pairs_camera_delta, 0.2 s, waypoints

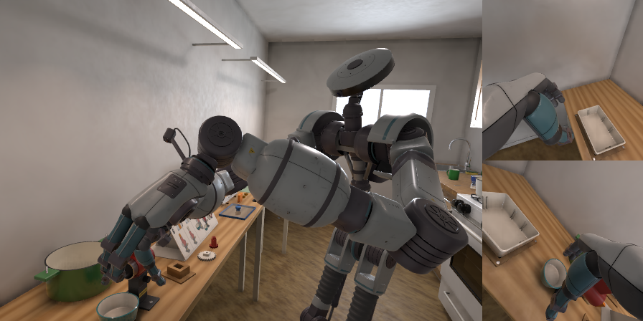R -285 313 769, -4 93 35, -100 -5 2, 119, tips 22 -14 151, 30 130 154, 5 131 154. L -192 162 505, -45 85 26, 27 -14 95, 68, tips 21 -14 153, 30 -102 155, 6 -102 155. Base. Camera 1453, 4 -99 -17

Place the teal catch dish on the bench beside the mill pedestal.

done
